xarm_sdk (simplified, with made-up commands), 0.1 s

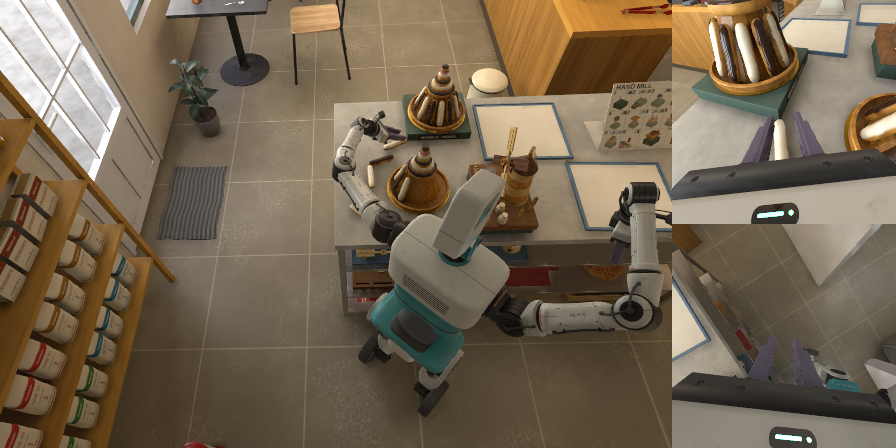R 381 -365 391, 1 -26 -97, -100 -4 0, 32. L 605 589 75, 74 -33 -59, -38 -92 4, 37. Base. Camera -597 -191 1565, 37 39 -85, 67 -74 -4
right.set_servo_cartesian([380.8, -365.1, 390.6, 179.9, -14.8, -87.7])
right.set_gripper_position(211)
left.set_servo_cartesian([604.6, 588.8, 74.8, 175.6, -53.8, -18.7])
left.set_gripper_position(246)
base.move(0.0, 0.0, 0.0)

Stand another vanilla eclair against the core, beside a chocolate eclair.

right.set_servo_cartesian([380.8, -365.4, 390.4, 179.9, -14.9, -87.7])
left.set_servo_cartesian([595.1, 604.4, 60.4, 179.7, -57.5, -20.8])
base.move(0.1, 0.0, 0.0)
